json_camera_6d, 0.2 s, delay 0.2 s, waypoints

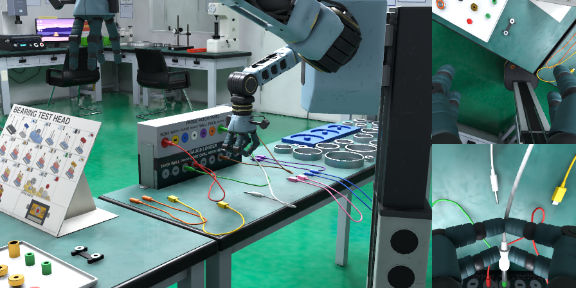R 77 42 1610, 1 97 23, -62 18 -76, 0, tips 19 -5 108, 19 7 108, -19 11 107, -19 -11 108. L -238 -167 1085, 0 97 24, 20 -23 95, 112, tips 19 66 131, 19 -66 131, -19 -66 131, -19 66 131. Base. Camera 538, 0 -97 -24
{"right": {"position": [0.077, 0.042, 1.610], "rotation": [0.785, 0.138, -0.604, -0.619, 0.184, -0.764], "gripper": 0.000, "thumb": [0.019, -0.005, 0.108], "index": [0.019, 0.007, 0.108], "middle": [-0.019, 0.011, 0.107], "ring": [-0.019, -0.011, 0.108]}, "left": {"position": [-0.238, -0.167, 1.085], "rotation": [-0.980, -0.048, 0.194, 0.200, -0.232, 0.952], "gripper": 0.112, "thumb": [0.019, 0.066, 0.131], "index": [0.019, -0.066, 0.131], "middle": [-0.019, -0.066, 0.131], "ring": [-0.019, 0.066, 0.131]}, "base": [0.000, 0.000, 0.000]}

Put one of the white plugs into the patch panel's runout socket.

{"right": {"position": [0.017, -0.001, 1.702], "rotation": [0.798, 0.117, -0.591, -0.602, 0.188, -0.776], "gripper": 0.001, "thumb": [0.019, 0.006, 0.098], "index": [0.019, -0.010, 0.092], "middle": [-0.019, -0.005, 0.094], "ring": [-0.019, 0.006, 0.094]}, "left": {"position": [-0.238, -0.167, 1.085], "rotation": [-0.980, -0.048, 0.194, 0.200, -0.232, 0.952], "gripper": 0.112, "thumb": [0.019, 0.066, 0.131], "index": [0.019, -0.066, 0.131], "middle": [-0.019, -0.066, 0.131], "ring": [-0.019, 0.066, 0.131]}, "base": [0.000, 0.000, 0.000]}
